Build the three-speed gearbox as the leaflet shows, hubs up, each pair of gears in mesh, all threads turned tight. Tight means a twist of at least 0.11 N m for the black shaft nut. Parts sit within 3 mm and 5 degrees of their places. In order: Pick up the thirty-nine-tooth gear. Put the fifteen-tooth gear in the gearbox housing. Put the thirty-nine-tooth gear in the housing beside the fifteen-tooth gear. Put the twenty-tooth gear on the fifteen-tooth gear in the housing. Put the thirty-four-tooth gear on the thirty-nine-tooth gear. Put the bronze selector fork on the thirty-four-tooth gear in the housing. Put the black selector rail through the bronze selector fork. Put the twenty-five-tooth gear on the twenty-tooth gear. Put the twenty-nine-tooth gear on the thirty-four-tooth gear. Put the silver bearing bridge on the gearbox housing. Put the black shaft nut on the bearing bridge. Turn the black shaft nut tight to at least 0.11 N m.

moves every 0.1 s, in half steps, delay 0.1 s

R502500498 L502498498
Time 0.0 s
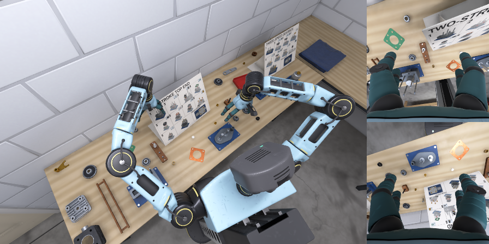C562 R576681359500600500408500461112t519434631i519566631m481566631r481434631e650629337 L468688358500600500592500540112t519566631i519434631m481434631r481566631e457644283

B501503501
B503511505
B505522510
B507533515
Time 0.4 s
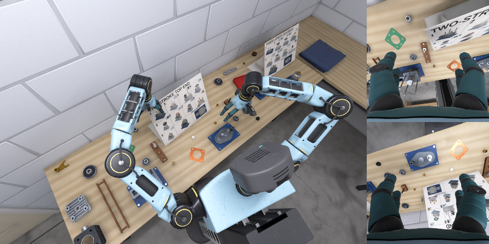C562 R572681358499600499409499459112t519434631i519566631m481566631r481434631e644629337 L464687356499600499591501541112t519566631i519434631m481434631r481566631e452644281

B509543520
L492502495 B511551523
B513556526
B513560528
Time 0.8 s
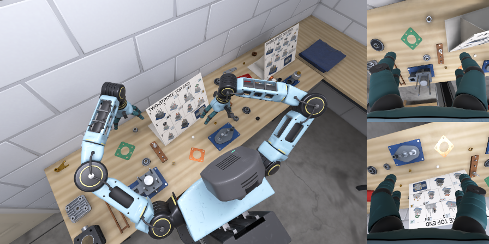C562 R542681353500600500412500453112t519434631i519566631m481566631r481434631e617629337 L434688344500600500588500547112t519566631i519434631m481434631r481566631e429644268

R502498498 B513563529
B513564528
B513562528
B513558527
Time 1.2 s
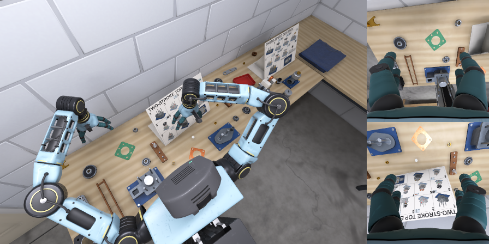C562 R506681344500600500416500446112t519434631i519566631m481566631r481434631e582629335 L399688326500600500584500555112t519566631i519434631m481434631r481566631e401644250

B512552524
B510545521
B508536517
L508496499 B506527512
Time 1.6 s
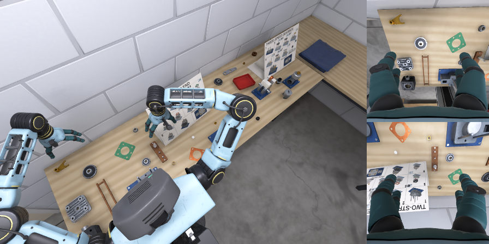C562 R479681336500600500420500440112t519434631i519566631m481566631r481434631e557629332 L374688310501600500580500560112t519566631i519434631m481434631r481566631e382644235

B503516507
hold
hold
hold
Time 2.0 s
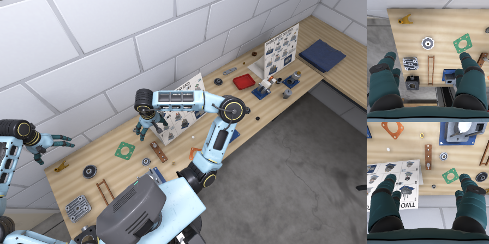C562 R475681334500600500420500439112t519434631i519566631m481566631r481434631e552629331 L370688307500600500579500561112t519566631i519434631m481434631r481566631e378644232

hold
hold
hold
hold
